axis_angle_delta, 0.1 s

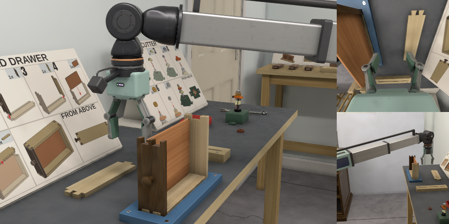R 890 432 114, 0 0 -100, 100 -1 0, 68. Camera 449 1099 354, 45 -86 -23, -88 -47 0

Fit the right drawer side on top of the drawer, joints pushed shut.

position: 5.5 -0.4 -4.2; rotation: 0.04 -0.10 -0.99 0.8
